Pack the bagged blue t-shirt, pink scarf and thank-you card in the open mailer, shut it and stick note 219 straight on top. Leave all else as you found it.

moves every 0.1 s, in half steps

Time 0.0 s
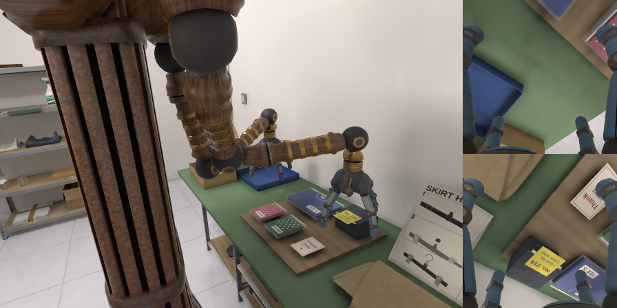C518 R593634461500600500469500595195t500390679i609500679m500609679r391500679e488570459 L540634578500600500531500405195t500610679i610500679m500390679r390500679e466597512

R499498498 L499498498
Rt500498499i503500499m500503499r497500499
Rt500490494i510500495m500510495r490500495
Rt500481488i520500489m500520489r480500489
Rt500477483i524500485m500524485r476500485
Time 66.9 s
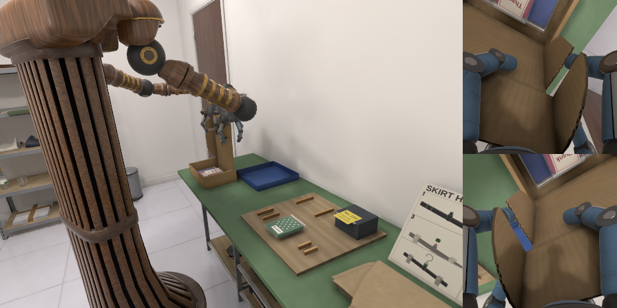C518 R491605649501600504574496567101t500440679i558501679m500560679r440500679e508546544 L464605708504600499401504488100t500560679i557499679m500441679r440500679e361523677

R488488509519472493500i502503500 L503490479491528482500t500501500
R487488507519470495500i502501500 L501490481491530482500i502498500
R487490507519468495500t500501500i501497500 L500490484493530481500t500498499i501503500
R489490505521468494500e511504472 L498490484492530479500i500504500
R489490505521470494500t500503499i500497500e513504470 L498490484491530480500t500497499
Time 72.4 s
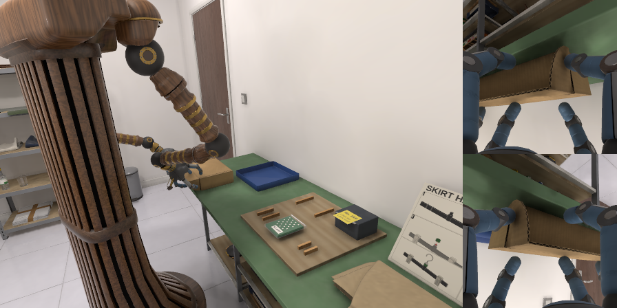C518 R427658625547568556465456583100t500440679i560500679m500560679r440500679e477580531 L404658675573568498462544581100t500560679i560500679m500440679r440500679e273565627

Lt500499500
hold
Rt500501500
hold
R501498498 L503496495
Rt500501499
hold
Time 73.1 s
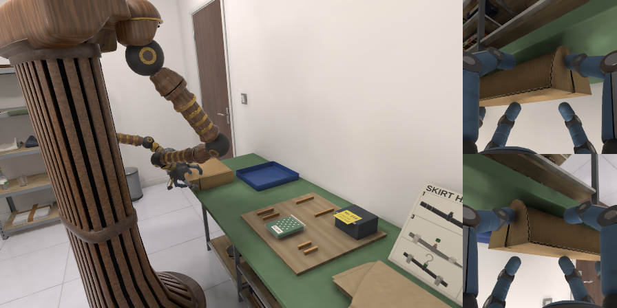C518 R427658625547568556465457583100t500440679i560500679m500560679r440500679e477580530 L405658675573569498461543581100t500560679i560500679m500440679r440500679e273565627

hold
hold
R495500497t500502500 L498500494
R491502496 L496502493
R493504496 L498504494t500498500
R499506498 L501506498
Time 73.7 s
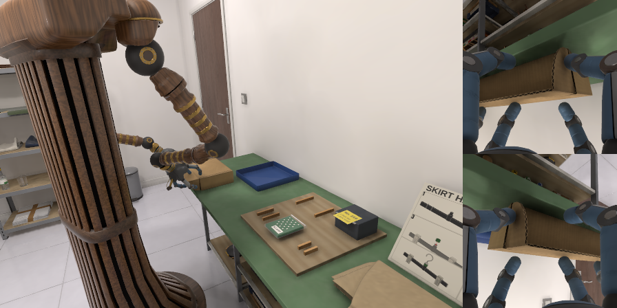C518 R426658625547568556465456583100t500441679i560500679m499560679r440500679e476581531 L404658675573568498462543582100t500560679i560500679m500440679r440500679e273565627

R502508499 L503508497
R502508499 L503510497
R501506504m502499500 L505508495t500499499
R500504506 L506504492
R500504508 L507504488
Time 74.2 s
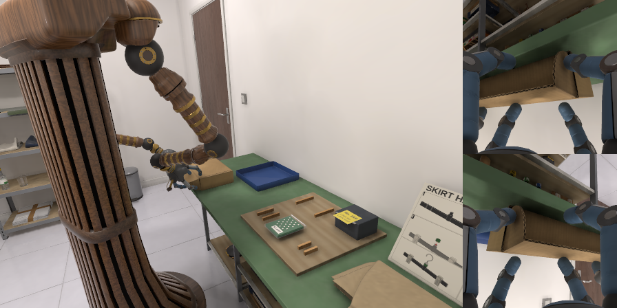C518 R426660626547568556465456583099t500441679i560500679m498559678r440500679e476581531 L405660674573568497462544581100t500559679i560500679m498440678r440500679e274566627

R499502511m504500501 L507504488t500499500
R499502513t500501500m505501501 L509504485
R499502513 L509504485t500499500i499500500m503501501r501500500
Rt500503500i499500500m505500501r501500500 Lt500495499i494500499m503505500r506500499
R502504506t500507499i493500499m503494500r507500499 Lt500490499i489500498m503510499r511500498
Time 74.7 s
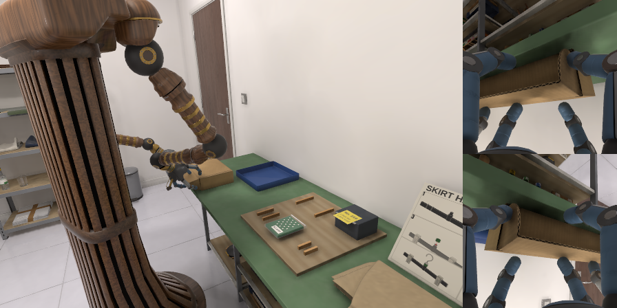C518 R426659627548568556465457583104t500435679i560500679m498559678r440500679e474581532 L406659673573568498462543581103t500564679i559500679m497442678r441500679e274566626

R504506499t500513497i486500497m502487497r514500497 L503506497t500485497i484500496m503516496r516500496
R508506492t500519496i480500495m502479495r520500495 L499506504498500501500i489500497m503515497r511500497
R509506485t500515497i488500497m502481496r512500497 L496508509t500489498i498500500m503511498r502500500
R508506483t500509498i499500500m504487498r504498499 L495508512t500494500i505500502m503506500r498503501
R507508488t500501500i510500503m505497500r495496501 L496506509t500497500i508500502m503504500r495505502
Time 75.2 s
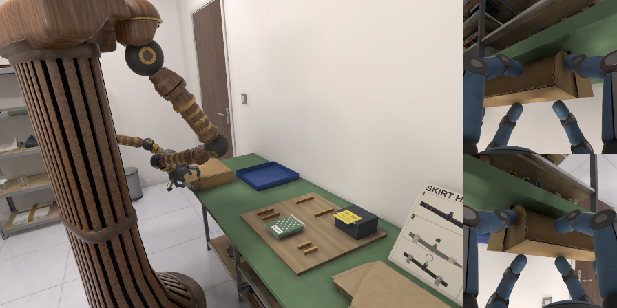C518 R427659625547567557465455582090t500445677i542500675m496554677r453503676e476581530 L405660675574567497463545581096t500558678i547500676m497442678r451497677e274567626

Rm504497500r495497502 L498506507t500500501i508500501m503504499r494503501
Rt500497501i508500502m504499500r494497502 L499506502t500502500i506500501m502503500r495502501
R504508499t500497501i506500501m504499501r495499501 L500508500i505500501m502503500r496501501
Rt500497501i509500501m505505501r491498501 Lt500502500r497501501
Ri507500501m506505502r491498502 Li505500501m503501500r495501501
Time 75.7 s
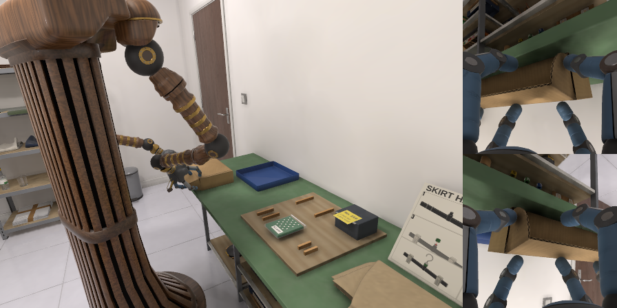C518 R427660624547567557465455582095t500442678i554500678m495556678r445501678e477581530 L405660675574567497462545581100t500559678i556500678m497439678r444499678e275567626

R504506501m506506502r495499501 Lr495501501
Rm507504502r499500500 Lm504502500
Rm508503502r501501500 L502504499503498503500m505503501r499500500
Rm509502501 L499504498506496507500m506503501
R502504499m509502501 L498506494509492510500
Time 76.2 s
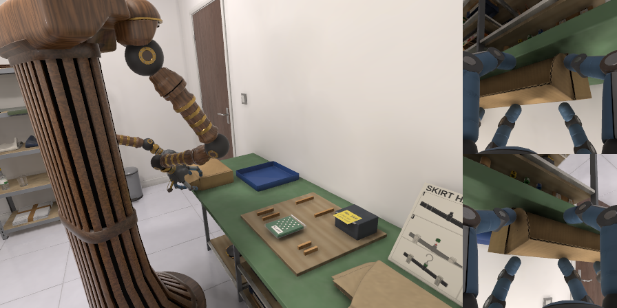C518 R427660625547567557465455582101t500441679i559500679m497562679r440500679e477581530 L405660675573568498461544581102t500560679i560500679m497438678r440500679e274566627

Rm509501501 L500506494514488513500m506504501
R499500496t500503500i497500500m504497500r503500500 L502506493514488515500m507505501e497510482
R486486487t500505500i495500500m499494499r505500500 L503506497511492512500m508505501
R471468477498500501500t500505500i495500500m497493499r506500500 Lm508505501
R465450476497502503500m497494500 Lm509505501
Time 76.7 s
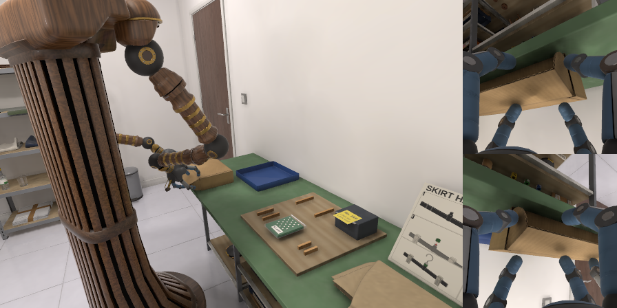C518 R425659623547568556465456583095t500444679i556500679m502559679r443500679e476582529 L404659675569572507453537580101t500560679i560500679m498439678r440500679e272566625

R469442483494508508500i498500500m499498500
R488456501488518518500t500505499i492500498m500493498r508500498 Lm509505501
R509478518482526527500t500501500i499500500m500498500r501500500
R522488529480530532500t500499500r499500500e473514493 Lm509506501
R523488531480532534500e469514500 Lm510506501
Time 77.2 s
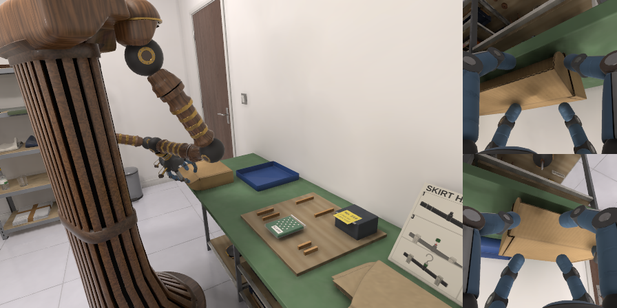C518 R422648623541583538489463592086t500448679i552500678m500554679r448500679e471585527 L404659675569572506453537580101t500560679i560500679m499439678r440500679e272565626

R523488531481534536500i502500500r498500500e467512507
R522488529479534537500i501500500
R524490529480530534500 Lm510506501
R524492529481528532500
R521502525488524524500 Lm510507501
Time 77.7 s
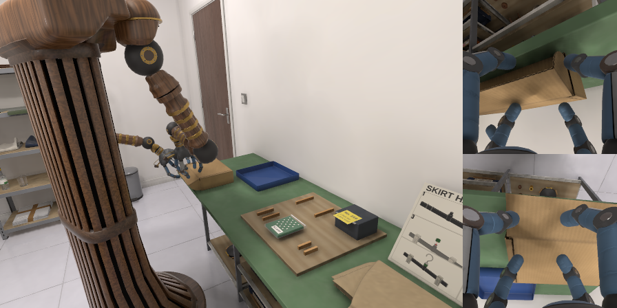C518 R427646631518598510527485595088t500446679i553500679m500554679r446500679e463586532 L404659675569572506453538580100t500560679i560500679m499439679r440500679e272565626

R518514522493518512500
R517528516501508498500 Lm510507501
R512538513509502485500
R503534505509500481500
R500524500509500481500e495502503
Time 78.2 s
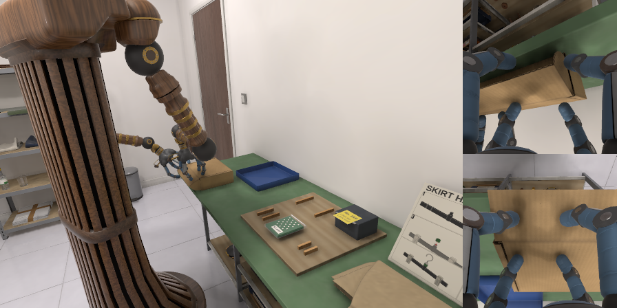C518 R430653636521597509534483592087t500446679i553499678m500553679r446500679e462585536 L404659675569572506453537580099t500560679i560500679m500440680r440500679e272565626

R501518496507498486500 Lm510506500
Ri502501501
R504512499 Lm507504499
R504512499 Lm506504499
Ri503500502r501500501 Lt500498500i497500500m501506499r503500500
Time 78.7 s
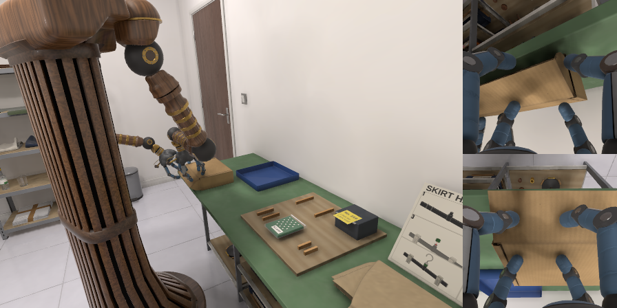C518 R430654635528595513532478592087t500446679i552500678m499553678r446500678e462586535 L404660675568573507453537580098t500560679i560500679m503441679r440500679e273566625

R503514497m502501501 L492502500499504498500t500495500i495500500m498505500r505500500
R503516497499500498500i504501502 L482492501494510493500t500499500i499500500m498502500r501500500
R501518498500500494500 L470474504494510491500t500495499i492500498m497508498r509500498
R501520498502502491500i505501502r501500501 L464460503494508493500t500494499i490500498m498509498r510500498
R503520497504500491500 L476442504497504495500t500499500i498500500m499501500r502500500e470462510
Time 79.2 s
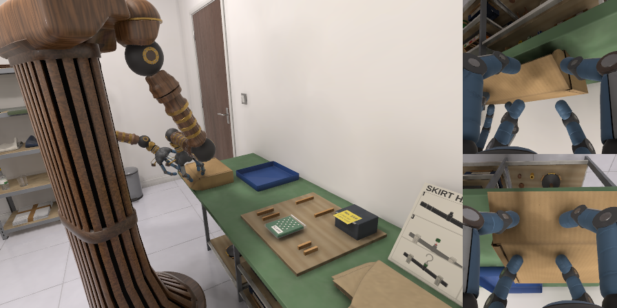C518 R430654636531594514532475591087t500446679i551500678m499553679r445500679e461586535 L399656675572569499460543581083t500553678i551500678m500451678r449500678e268559630

R503522497503500489500i506501503r502500501 L503426505498502499500i504500501m500495501r496500501e481462522
R503522497503500489500i507500503m503501500 L534434510498496507500e506480530
R505522497503500489500i508500504 L557452512496490516500e531498537
R506522498503500489500i510500504m503501500 L563474510494484524500e550512543
R506522498504500491500i510499504r503499501 L558492509492480531500
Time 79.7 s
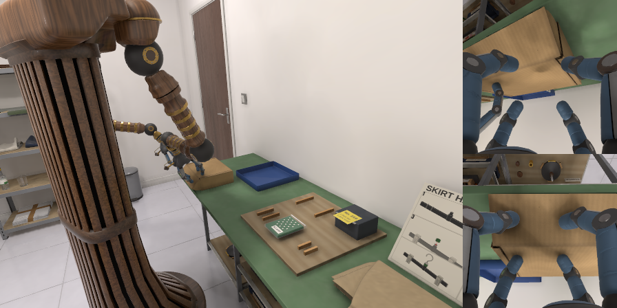C518 R429655635540589519529468590089t500447679i549502677m501555679r444500679e459586536 L409642678563578501449541575089t500555678i555500678m500446679r445500679e271555638

R508522498502500491500i512498504 L554502509490476534500
R508522498501502489500i513498505m499500500r505499500 L554502509491472536500
R508522498503502489500i514498505m499499500 L558504509492472539500
R508522498503502489500i513498504m498499500 L558504509492474539500e619530537
R508520500501502489500i512499503r507498499 L556504508491476537500e625544513
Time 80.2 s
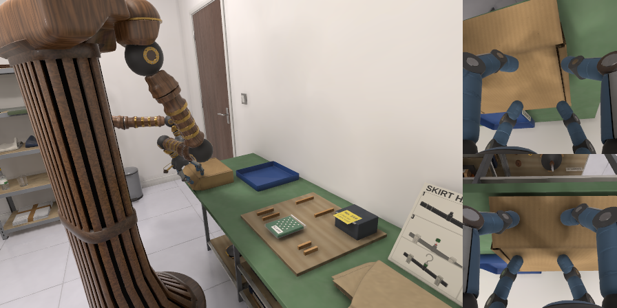C518 R429656635548585522526462589089t500447679i555499680m501555679r444501680e458587536 L422643681532595504421524556089t500555678i555500678m500446679r445500679e297561650

R508520500502500491500m499498499 L553506507493476535500e627544502
R508520498502500491500m499498500r508497499 L549506504492478533500e622528507
R503518497502500491500i503501501m500496500 L544506503494478531500
R503518497504502493500t500501500i493501498m501495499r507497498 L538510504494482526500
R505516497504502493500t500504499i486501496m502490498r512497497 L532518504495486522500
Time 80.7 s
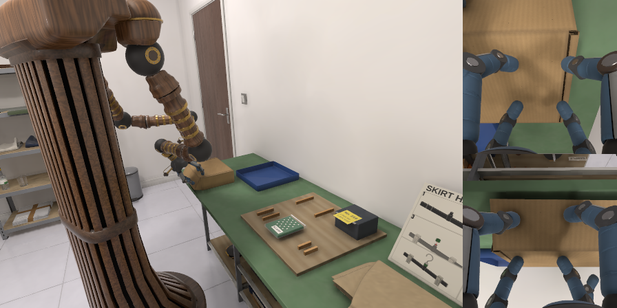C518 R430658636554580525523458588090t500448678i560499680m498557679r443504679e456586538 L433646684504600501408504538089t500555678i555500678m500446679r445500679e328566654

R505516497502500493500t500507499i482501495m502486497r516497496 L521528501497490513500
R506514498503500495500t500508498i482501495m502483496r517496495 L510538497
R506516498504500493500i487501497r517497496 L501530498
R506518498507500486500t500507499i493501499m502486497r514496497 L499514498
R508522500510500477500t500504500i498500501m503491499r509496499
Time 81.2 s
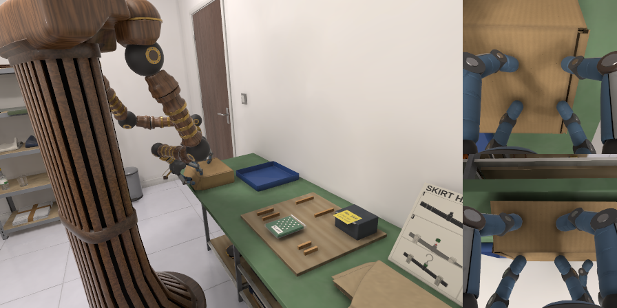C518 R430658635562573528518452586081t500452677i545500676m497552678r449504678e454586539 L435651684501600500406501535089t500555678i555500678m500446678r446500678e336566654

R511524501513500472500t500500501i500500501m503494499r505496499e479494524 Li500500501
R513524501515500469500t500498501i503499502m503496500r503496500 Lt500500501m500499501
R515524500514500467500t500499501m503497500 Lr499500501
R513520501511500472500t500499501i506499503m503498500r503496500 Lm500499501
R511516501508500477500t500495501i514498505m505502501r498495501
